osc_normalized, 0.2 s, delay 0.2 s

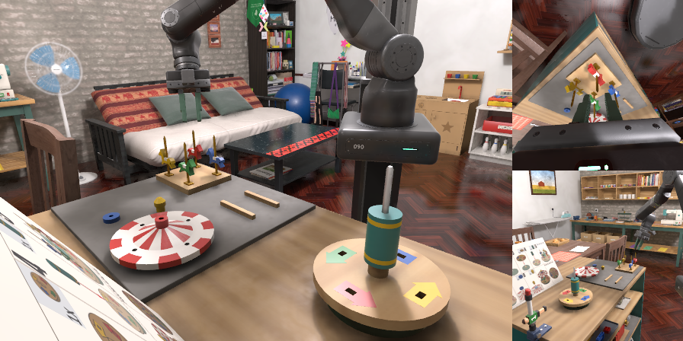R 306 -499 159, 36 19 -91, -46 89 0, 26. Base. Camera 1096 -72 325, -89 -29 -34, -30 95 -3

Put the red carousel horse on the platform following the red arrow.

[0.016, 0.009, -0.072, -0.006, 0.003, 0.000, 0.52, 0.000, 0.000, 0.000]
